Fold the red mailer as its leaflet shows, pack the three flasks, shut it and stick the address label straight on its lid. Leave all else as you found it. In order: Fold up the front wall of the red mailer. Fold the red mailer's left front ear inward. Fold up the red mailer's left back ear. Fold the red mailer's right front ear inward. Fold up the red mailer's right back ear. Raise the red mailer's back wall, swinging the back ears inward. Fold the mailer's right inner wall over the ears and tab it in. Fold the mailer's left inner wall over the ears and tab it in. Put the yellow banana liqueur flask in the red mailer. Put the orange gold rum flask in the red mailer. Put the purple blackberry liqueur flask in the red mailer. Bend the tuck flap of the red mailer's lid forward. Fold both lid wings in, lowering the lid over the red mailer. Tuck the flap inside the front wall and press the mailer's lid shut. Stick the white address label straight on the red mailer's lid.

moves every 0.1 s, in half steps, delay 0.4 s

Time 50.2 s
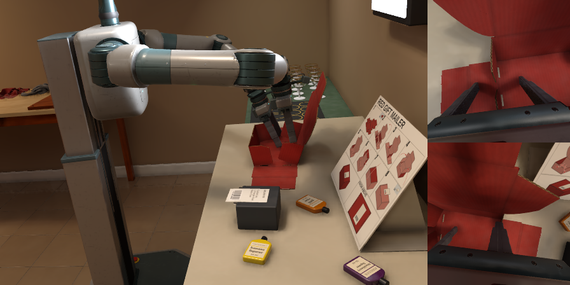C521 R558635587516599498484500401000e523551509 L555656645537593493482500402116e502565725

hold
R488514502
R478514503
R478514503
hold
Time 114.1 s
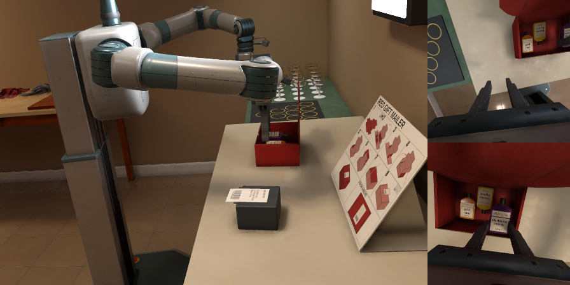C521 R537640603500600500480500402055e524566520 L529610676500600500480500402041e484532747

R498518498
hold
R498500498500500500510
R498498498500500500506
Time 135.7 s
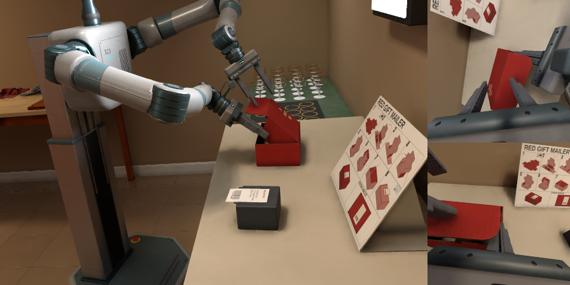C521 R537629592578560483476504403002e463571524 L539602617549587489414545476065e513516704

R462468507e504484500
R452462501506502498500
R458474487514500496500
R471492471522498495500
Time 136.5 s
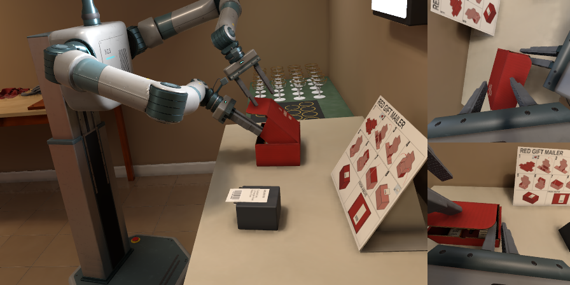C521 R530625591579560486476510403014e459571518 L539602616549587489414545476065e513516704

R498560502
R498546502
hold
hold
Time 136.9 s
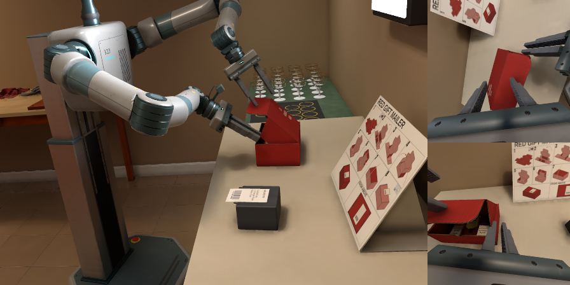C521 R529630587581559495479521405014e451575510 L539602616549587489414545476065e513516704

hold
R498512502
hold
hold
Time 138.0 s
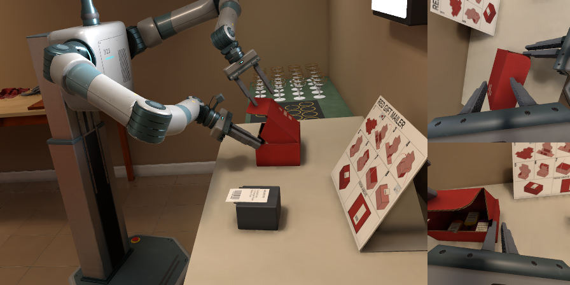C521 R529635587582557495479522405014e450579511 L539602616548587489414545476065e513516704

hold
L500500502
L498508502e500500494
L494524504500498498500
L492540506
L496554504502498500500
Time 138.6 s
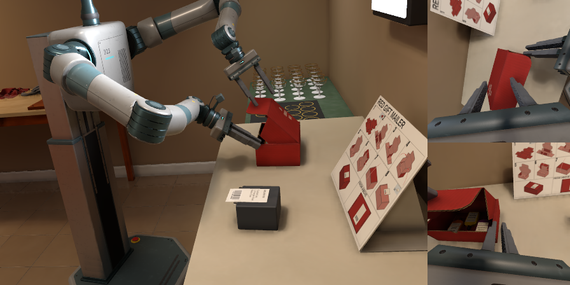C521 R529635587582557495479522405014e450579511 L540602616548587489414545476066e513516704

L500560504
L506558502
L508552502
L512546500500500498500
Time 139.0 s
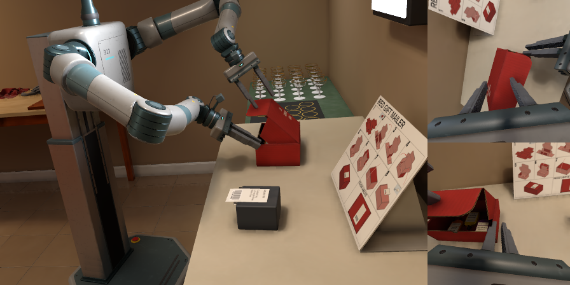C521 R529635587582557495479522405014e450579511 L539606617549586489414545475066e514519703

L516542500
L520536500
L518530500e504516488
L516524500
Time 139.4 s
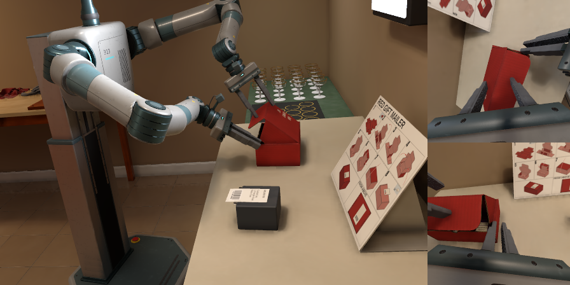C521 R529635587582557495479522405014e450579511 L539615617548587490414545475066e516525702

L510522500
L498528502
L490534502
L486540504
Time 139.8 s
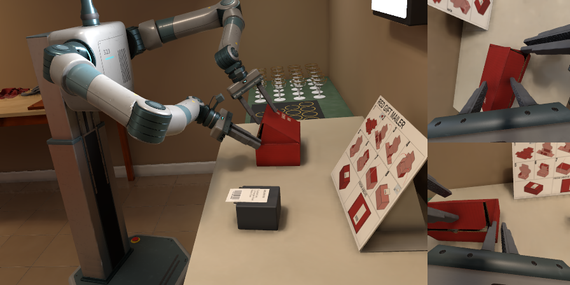C521 R529635587582557495479522405014e450579511 L541621617548587489414545475066e516528701

L486536504
L492524502
hold
hold
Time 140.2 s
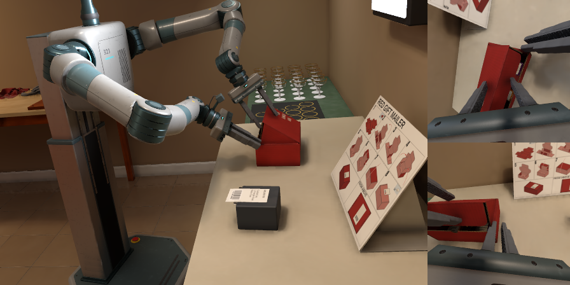C521 R529635587582557495479522405014e450579511 L541625617549587490415546475066e517531700

hold
hold
hold
hold
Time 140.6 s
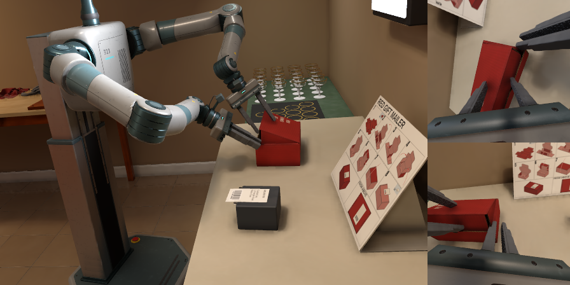C521 R529635587582557495479522405014e450579511 L539629617549586490415546475066e517533699

L500500500500500500500
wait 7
L500498500500500500511
hold
hold
L498500502
L496502502
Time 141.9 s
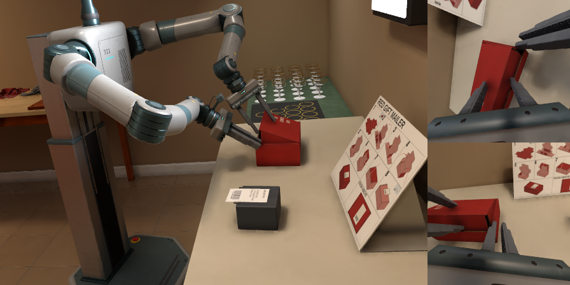C521 R529635587582557495479522405014e450579511 L539629617549587490415546476066e517533699

L488510504498498500500
L480520504
L474530507
L470540507
L476544507
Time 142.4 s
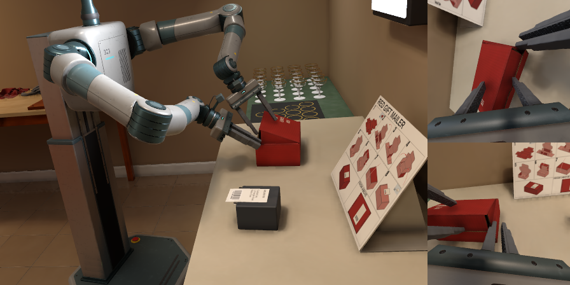C521 R529635587582558495479522405014e450579511 L539629617549587490415546476077e517534699

L482546504
L490540502
L494536502
hold
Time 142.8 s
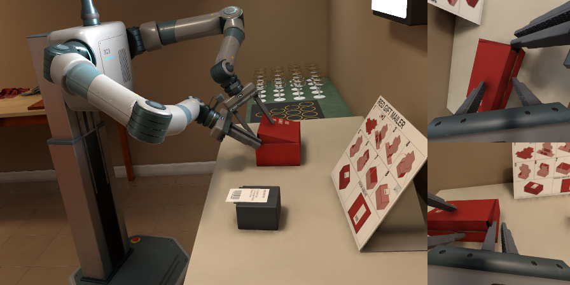C521 R529635587582557495479522405014e450579511 L535634618550586490415546475078e518538698

hold
hold
hold
hold
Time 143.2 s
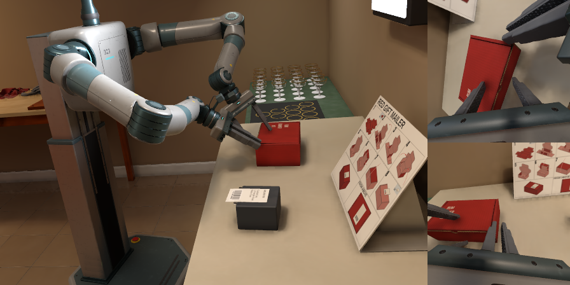C521 R529635587582557495479522405014e450579511 L534640618550586490415546475078e518543698

R488472480 L498464500e498470504
R475438461496498504500 L500426500498498504500e496440512
R469424445486494498500 L512406496496492512500
R465432443474486493500 L524412491494484520500
R463460439464480489500 L542434489493478530500
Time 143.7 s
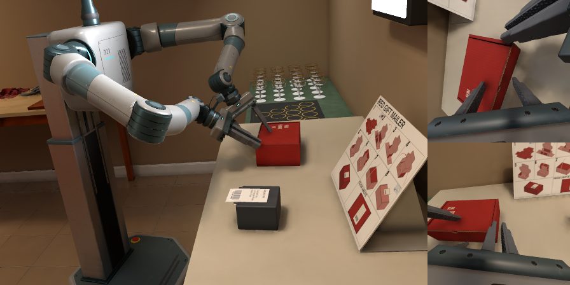C521 R529635587581558495479522405014e450579510 L534640618550586490415546475077e518542698

R466476433460478487510e453468449 L556446485491474534460
R466488427460478485500e445470445 L564452481489474536460
R464490425460478485500e439472445 L564452479489474536460
R460490425460478485500e433474446 L564452479489472536462
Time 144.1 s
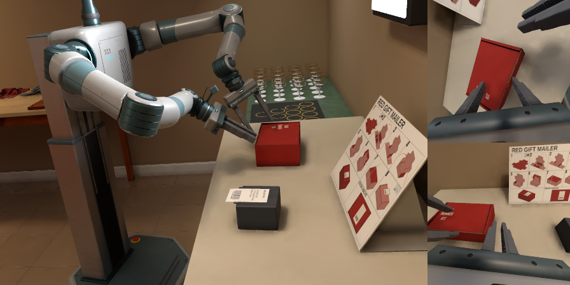C521 R523624577583555494486511402014e445570502 L537626617542590491413537468077e517532701

R460490425458478485500 L564452481489472536500
R460490427458478485500 L564452481489472534500
R460492427458478485500 L562456481489474532500
R460492429460476485500e413476452 L544468487493482524500
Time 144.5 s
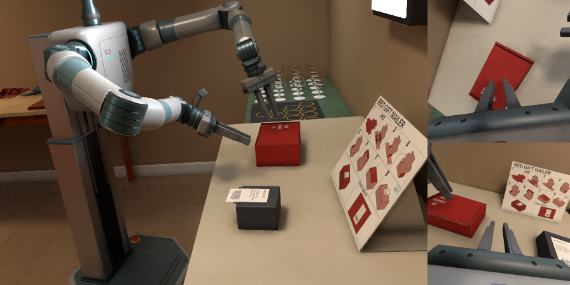C521 R518622565588547493498489401024e435565492 L548619614523597491413516453000e517530700

R460492429460476485500 L522484493494490512500
R460492429460476485500
R460492429458478487500e387498461
R460492429458478487500e383498465
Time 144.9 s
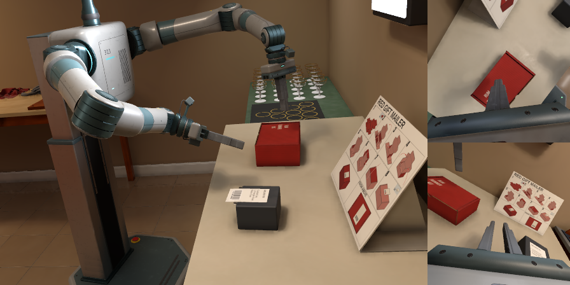C521 R512621552593537495509465407024e421562484 L559612610506599488420497440000e517532695

R460492429458478485500e375500467 L498498502
R460492429460476485500e379498477
R460492429460476485500
R460490431460476485500
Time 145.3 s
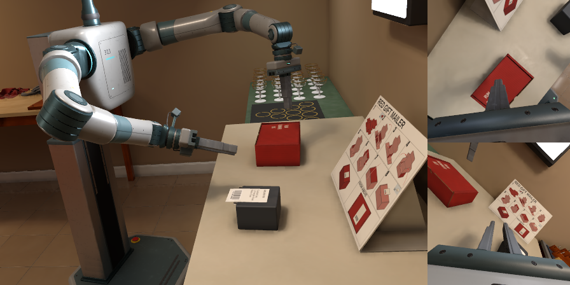C521 R506620540596529500517443420024e403560477 L560611610504599487421495439000e517533694

R458492431458478485500
R458494431458478485500
R458494431458478485500
R460496433458476485500
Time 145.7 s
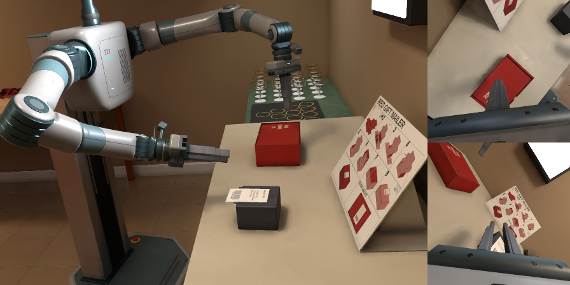C521 R499619528597521507521425438024e383559473 L560611610504599487421495439000e517533694

R462500435460476487500
R469508443460478487500
R477522451462480487500
R489548462466482489500
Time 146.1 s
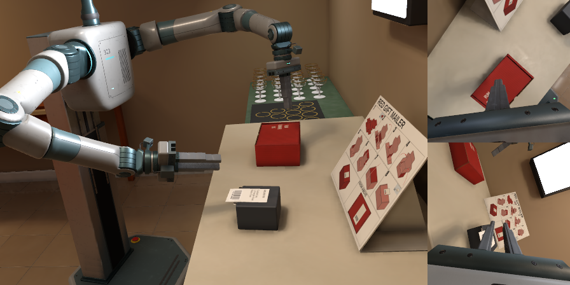C521 R493618516598516515520410460024e368556473 L560611610505599487421495439000e517533694

R503576470472484491500e558520497
R516594482478486493500
R524596489482488492500
R518572498488494496500
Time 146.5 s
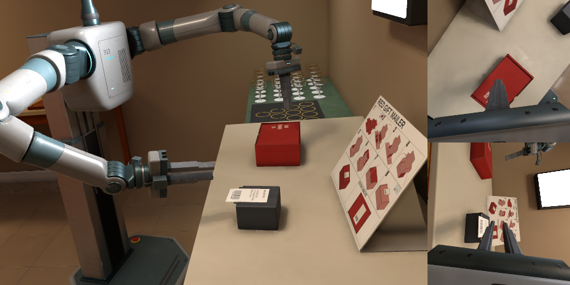C521 R489621507596513524517403483024e363556473 L559611610505599487421495439000e517533694

hold
hold
R498500502498500500500
hold
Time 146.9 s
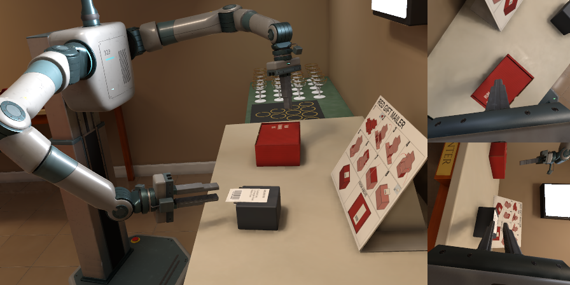C521 R492637504595512529514401495024e376562473 L560611610504599487421495439000e517533694

hold
hold
R500496502
hold
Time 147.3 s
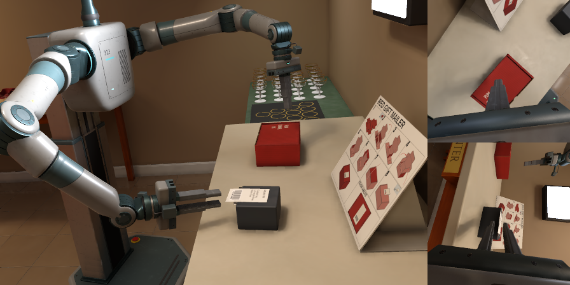C521 R492638504595512529514401497024e377563473 L559611610505599487421495439000e517533695

hold
hold
hold
hold
R500498502
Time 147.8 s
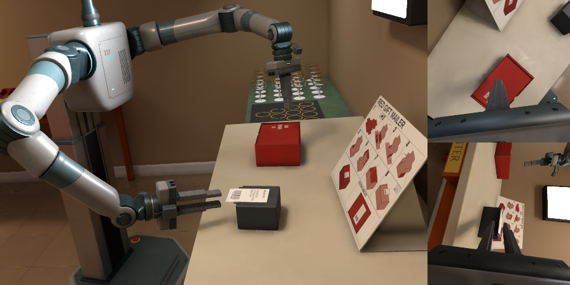C521 R492638504595512529514401497024e377562473 L560611610505599487421495439000e517533695

R502498504
L498496504
hold
R500496504
hold
L498498502
hold
R510498504
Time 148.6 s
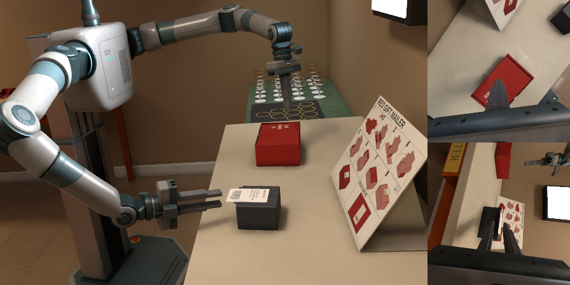C521 R493638505595512529514401497024e378563473 L560611610505599487421495439000e517533695

R524496509
R538496513
R544496515
R538496513
R526498509
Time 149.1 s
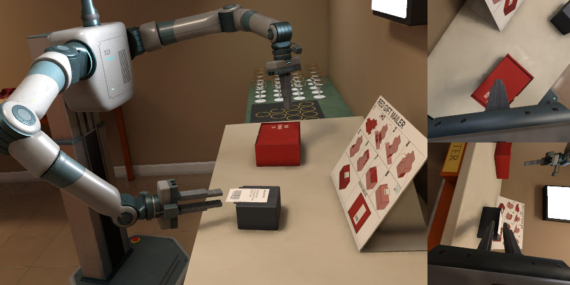C521 R494638505595512529514401497024e379563473 L559611610505599487421495439000e517533695

R514498508
hold
hold
R498498502500500500476
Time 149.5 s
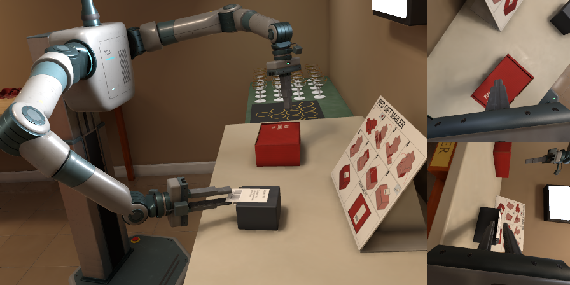C521 R501638507595512529514401497024e384564474 L560611610504599487421495439000e517533695

hold
hold
hold
hold
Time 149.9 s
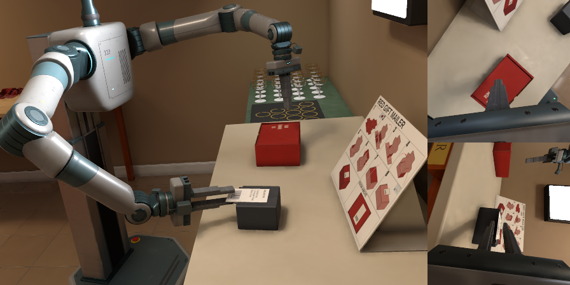C521 R502638507595512529514401497009e384564474 L559611610505599487421495439000e517533695

hold
R496484502
R492464500
R490426500
R488398502
R497392522
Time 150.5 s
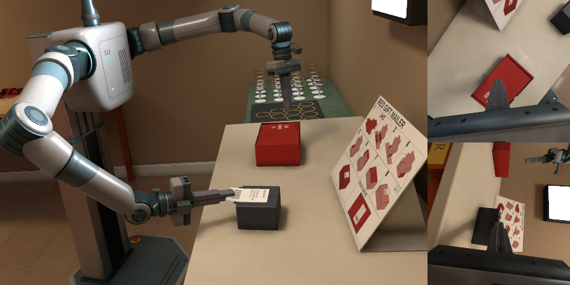C521 R502638507595512529513401497000e384564474 L560611610505599487421495439000e517533695

R507408546
R524440581
R539468611
R547488633e582522506
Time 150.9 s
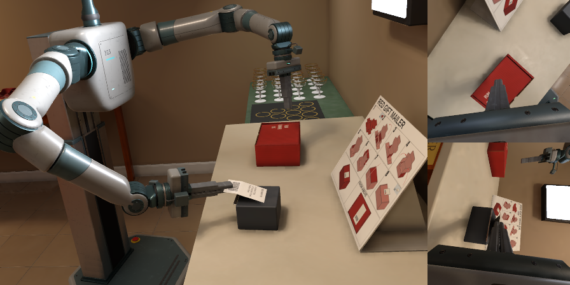C521 R500624507595512529514401497000e375558472 L559611610505599487421495439000e517533695

R547496641e602526512
R547498641500498500500e612526517
R547498641e621524523
R547500641e629524531
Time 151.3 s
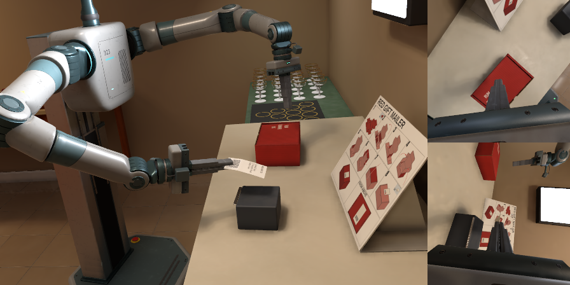C521 R505617520595512529514401497000e380559473 L560611610505599487421495439000e517533695

R549500641e635528541
R549500641e633532549
R549498641e635530559
R547498641e636526567
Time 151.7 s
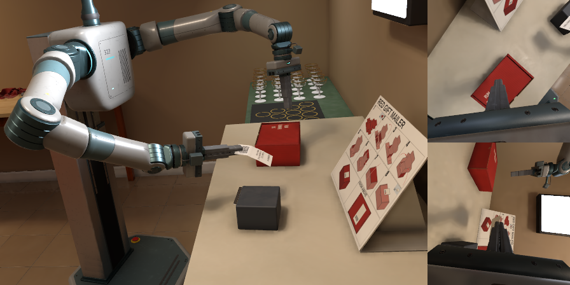C521 R513617543595512530514401496000e398563476 L560611610505599487421495439000e517533695

R547500641498498500500e634528579
R547500641e628528585
R549500641e622530593
R547506641e614534601
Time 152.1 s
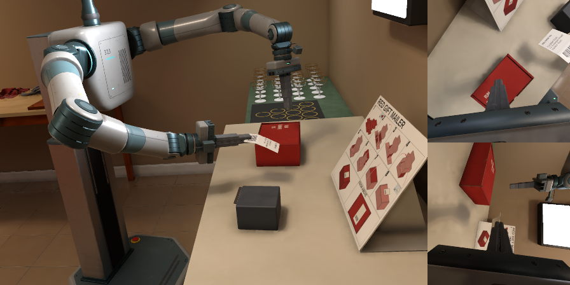C521 R523617568595512530514401496000e420567485 L560611610505599487421495439000e517532695

R547512639e607536608
R545522637e597542614
R541530629e583544610
R528524593e554534581
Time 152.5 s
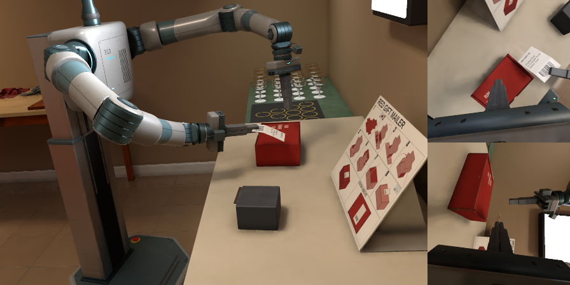C521 R530617589594512531514401497000e441572499 L560611610505599487421495439000e517533695

R513512552e529518545
hold
hold
hold
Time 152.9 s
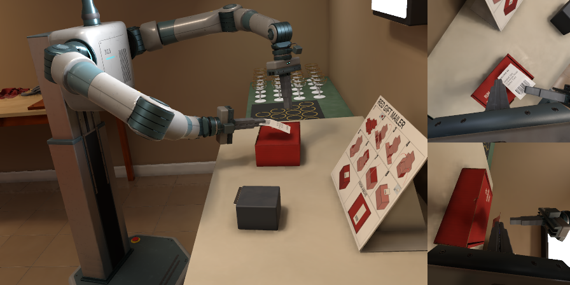C521 R538622611594512531514401497000e455579517 L560611610504599487421495439000e517532695

R498498500
hold
hold
hold
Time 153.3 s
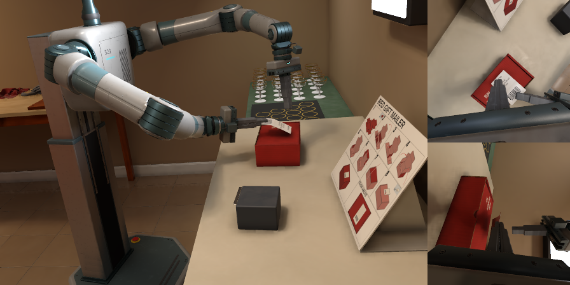C521 R539623615594512531514401497000e456580519 L560611610505599487421495439000e517533695

hold
hold
R498498498
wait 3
R504518496500498500500 L496540500
R510536494 L494580500e506546486
